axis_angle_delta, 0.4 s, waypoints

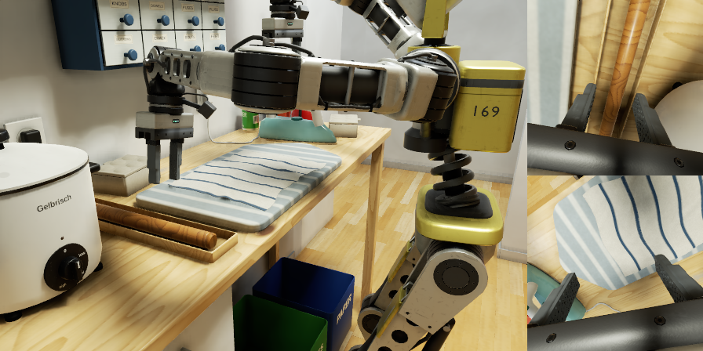R 409 -105 288, 0 0 -100, 40 92 0, 93. L 494 341 117, 2 17 -99, 12 98 17, 46. Base. Camera 32 974 380, 35 -87 -33, -93 -37 -1

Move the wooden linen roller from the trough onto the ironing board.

right position: 1.2 -0.8 -1.5; rotation: 0.00 0.00 -1.00 16.4; gripper: 8.9
left position: 4.1 0.9 -3.6; rotation: 0.61 -0.61 -0.51 0.3; gripper: 4.2
base: 0.0 0.0 0.0
